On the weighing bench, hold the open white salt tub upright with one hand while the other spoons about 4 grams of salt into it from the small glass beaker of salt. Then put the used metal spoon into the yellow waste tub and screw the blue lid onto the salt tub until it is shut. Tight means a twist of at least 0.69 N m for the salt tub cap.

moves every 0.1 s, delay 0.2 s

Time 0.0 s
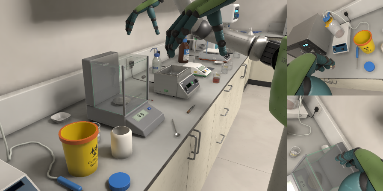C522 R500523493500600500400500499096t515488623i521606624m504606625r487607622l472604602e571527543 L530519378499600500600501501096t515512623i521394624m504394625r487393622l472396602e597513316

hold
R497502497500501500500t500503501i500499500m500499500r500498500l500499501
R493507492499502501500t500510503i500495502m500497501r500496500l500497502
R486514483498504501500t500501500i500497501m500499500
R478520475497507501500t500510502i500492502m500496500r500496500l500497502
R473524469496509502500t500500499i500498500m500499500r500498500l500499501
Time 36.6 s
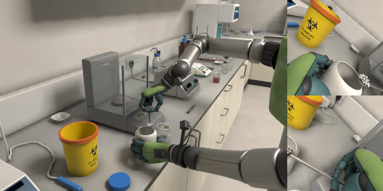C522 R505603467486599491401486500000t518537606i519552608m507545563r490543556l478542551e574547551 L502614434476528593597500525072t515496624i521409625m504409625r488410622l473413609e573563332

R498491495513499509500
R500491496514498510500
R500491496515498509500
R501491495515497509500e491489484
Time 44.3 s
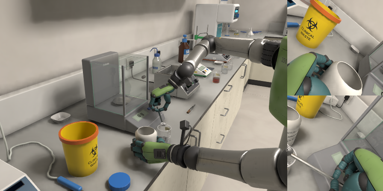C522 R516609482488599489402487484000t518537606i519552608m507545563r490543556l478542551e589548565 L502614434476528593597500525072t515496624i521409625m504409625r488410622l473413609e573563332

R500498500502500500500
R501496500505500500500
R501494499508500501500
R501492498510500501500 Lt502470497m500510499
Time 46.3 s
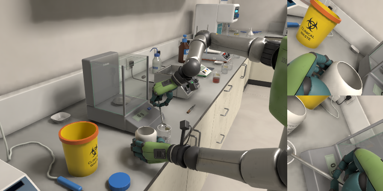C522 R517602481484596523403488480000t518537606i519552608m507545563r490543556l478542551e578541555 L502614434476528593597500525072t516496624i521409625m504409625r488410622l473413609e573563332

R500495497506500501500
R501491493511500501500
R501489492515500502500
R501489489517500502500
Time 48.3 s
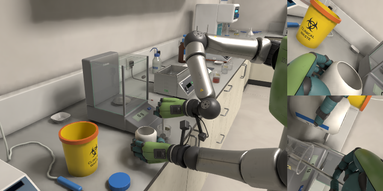C522 R519597462475532591404500473000t518537606i519552608m507545563r490543556l478542551e555535496 L502614434476528593597500525072t515496624i521409625m504409625r488410622l473413609e573563332

R500505505487501498500e501500520
R499505506486500498500e502499523
R499505505485500498500e503501525
R500504506485500499500e504502526
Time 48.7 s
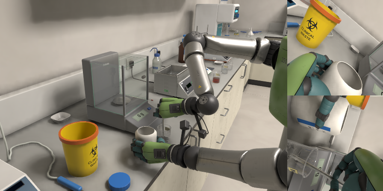C522 R519601463476544586404498474000t518537606i519552608m507545563r490543556l478542551e555536502 L502614434476528593597500525072t515496624i521409625m504409625r488410622l473413609e573563332

R500502507486500499500
R499499509487500498500
R498497511487500498500
R499497512486500498500
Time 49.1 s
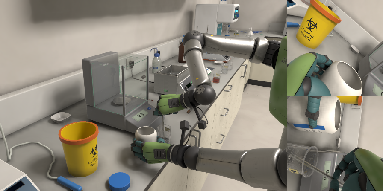C522 R519603466477565573404495474000t518537606i519552608m507545563r490543556l478542551e556537514 L502614434476528593597500525072t515496624i521409625m504409625r488410622l473414609e573563332

R499498513485501498500
R498500514484501498500
R498503514483500498500e518503537
R499505513482500498500
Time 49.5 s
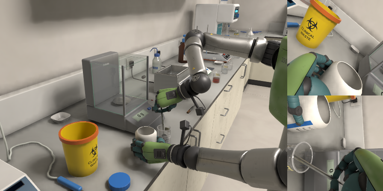C522 R518602470480580557403492476000t518537606i519552608m507545563r490543556l478542551e561537528 L502614434476528593597500525072t515496624i521409625m504409625r488410622l473413609e573563332

R499506512482500498500
R499507511482500497500
R499508509482500497500
R500507508483500498500
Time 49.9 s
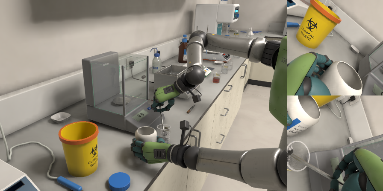C522 R517605475483593533403489479000t518537606i519552608m507545563r490543556l478542551e569540544 L502614434476528593597500525072t515496624i521409625m504409625r488410622l473413609e573563332

R500504508484500499500
R499500507488500499500
R499496505493500499500
R500494503
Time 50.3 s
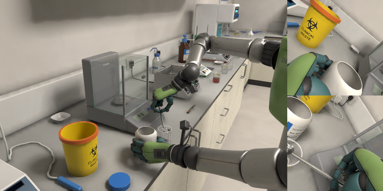C522 R517608478485598510403487481000t518537606i519552608m507545563r490543556l478542551e578545556 L502614434476528593597500525072t515496624i521409625m504409625r488410622l473413609e573563332

R500494502499500500500e502494502
hold
hold
hold
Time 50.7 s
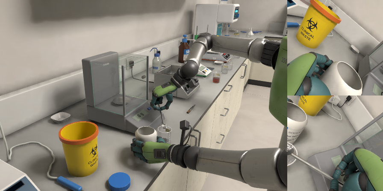C522 R517605479486599505402487482000t518537606i519552608m507545563r490543556l478542551e582544559 L502614434476528593597500525072t515496624i521409625m504409625r488410622l473413609e573563332

R500500501
hold
R500500500
hold
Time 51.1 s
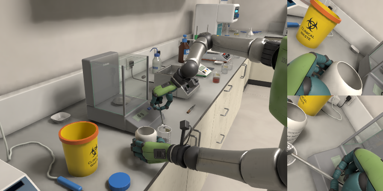C522 R517605479486599506402487482000t518537606i519552608m507545563r490543556l478542551e582544559 L502614434476528593597500525072t515496624i521409625m504409625r488410622l473413609e573563332

hold
hold
R500499500502500500500
R500499499503500500500
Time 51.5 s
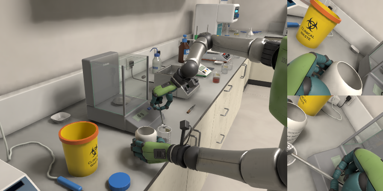C522 R517605479486599506402487482000t518537606i519552608m507545563r490543556l478542551e582544559 L502614434476528593597500525072t515496624i521409625m504409625r488410622l473413609e573563332

R500498498505500501500
R500497497507500501500
R500498497506500501500
R500499498504500501500
